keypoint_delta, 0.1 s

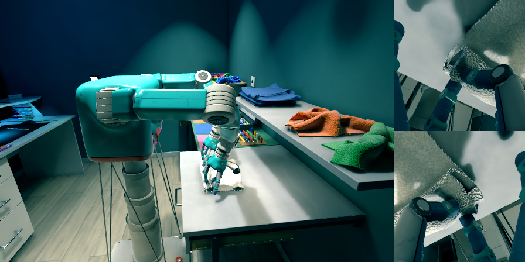R 36 503 770, -40 92 -4, -88 -40 -25, 2, tips 0 -9 121, 75 0 121, 0 7 125, -75 0 122. L 26 504 986, -40 92 -3, 91 39 -12, 2, tips 0 11 120, 75 0 122, 0 -4 124, -76 0 122. Base. Camera 1298, -1 33 94, 100 3 0

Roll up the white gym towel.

R527508500469486497479486500t500524481i500500500m500459458r500500500 L526508503470486499480486498t500477483i500500500m500539459r500500500 B500500500
